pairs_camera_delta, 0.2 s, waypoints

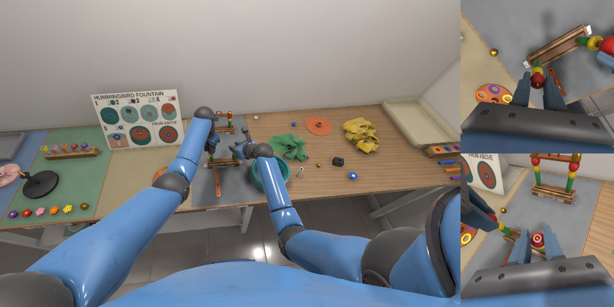R 19 -34 919, -47 -14 87, 79 -51 34, 26. L -97 -17 918, 0 56 83, 83 46 -31, 26. Base. Camera 891, 0 -56 -83

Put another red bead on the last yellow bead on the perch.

R: position x=+1 y=+6 z=+8 rotation rx=-0.1 ry=+0.1 rz=+0.0 grip=-26 | L: position x=+0 y=+5 z=+8 rotation rx=+0.1 ry=+0.0 rz=+0.0 grip=-26 | base forward=+0 left=+0 turn_left=+0.0
